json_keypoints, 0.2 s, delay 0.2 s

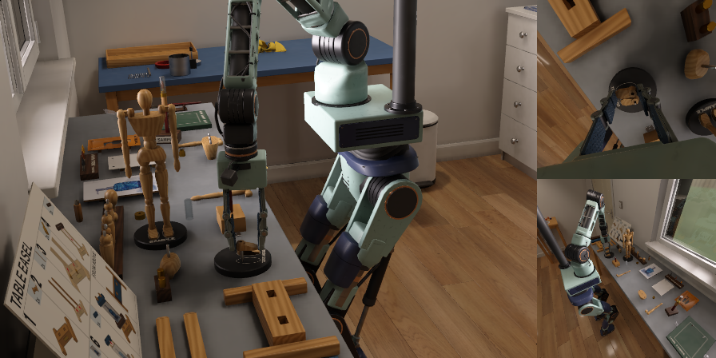R 354 377 66, 1 0 -100, 98 -21 1, 45. Base. Camera 561 1679 723, -18 -91 -37, -98 21 -5
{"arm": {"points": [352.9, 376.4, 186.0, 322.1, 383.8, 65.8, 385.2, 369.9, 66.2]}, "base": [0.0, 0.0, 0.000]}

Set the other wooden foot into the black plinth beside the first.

{"arm": {"points": [353.0, 375.7, 177.1, 326.4, 382.8, 57.1, 380.1, 371.0, 57.2]}, "base": [0.0, -0.1, 0.000]}
